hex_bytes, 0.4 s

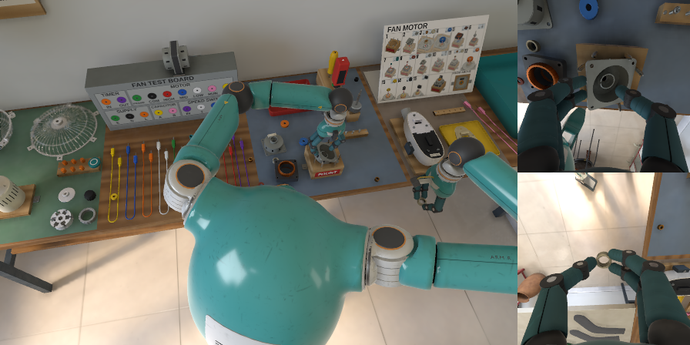R 462 866 436, 0 100 0, -15 0 99, 16, tips 0 -19 145, 12 14 146, -12 14 146. L 221 963 686, -4 100 -2, 98 4 17, 40, tips 0 25 143, 12 -31 146, -12 -32 146. Base. Camera 1068, -1 85 52, 100 1 0

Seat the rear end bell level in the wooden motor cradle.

800800800800800800E818008008008008008008008008007FE7E87F680D7FE7FFDC18007887E68008717EC8008707EC800800800
